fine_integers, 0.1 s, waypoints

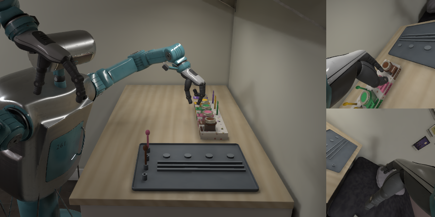R 445 -314 360, 0 0 -100, 100 0 0, 96, tips 15 -12 123, 21 106 124, 4 106 125. L 599 334 141, 2 -10 -100, -99 10 -3, 9, tips 15 -30 124, 15 -64 125, 6 -44 74. Base. Camera 880 -840 566, -32 88 -36, 94 34 0
44458,-31365,35992,22209,22219,-13,9600,1504,-1202,12308,2121,10562,12425,405,10631,12533,59874,33358,14126,20705,-22893,1309,889,1498,-2979,12413,1538,-6375,12525,611,-4362,7428,0,0,0

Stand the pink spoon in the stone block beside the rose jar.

44451,-31378,35997,22208,22217,-5,9600,1500,-1198,12308,2123,10560,12426,403,10630,12534,56979,27299,14092,17707,-24562,1532,874,1464,-2956,12413,1479,-6352,12521,599,-4367,7402,1,-7,0
